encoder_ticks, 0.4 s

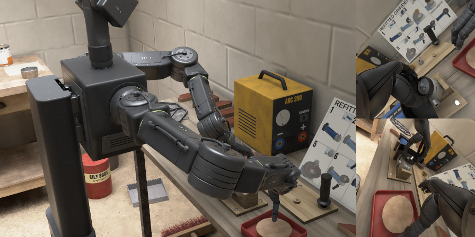R joints 94 88 -122 113 106 -33 -45, 400 -338 90, 0 0 -100, 60 80 0, 81, tips 13 -22 96, 18 101 97, 3 102 98, -11 102 95, -24 98 78. L joints 89 -10 -113 96 50 -81 116, 419 -151 106, 0 0 -100, -100 2 0, 54, tips 12 -6 105, 17 -73 105, 4 -73 105, -10 -73 102, -23 -71 93. Torso joints 813. Base. Camera -284 -1181 856, 39 82 -41, 89 -45 -5
3118,3053,662,3335,3259,1669,1533,81,13,-22,96,18,101,97,3,102,98,-11,102,95,-24,98,78,3065,1935,763,3139,2622,1129,3365,54,12,-6,105,17,-73,105,4,-73,105,-10,-73,102,-23,-71,93,813,0,0,2048

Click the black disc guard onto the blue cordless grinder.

3116,3050,660,3333,3261,1672,1531,80,13,-23,96,18,101,97,3,102,98,-11,102,95,-24,98,77,3042,1933,756,3125,2602,1131,3363,54,12,-6,105,17,-72,105,4,-73,105,-10,-73,102,-24,-74,92,814,0,0,2048
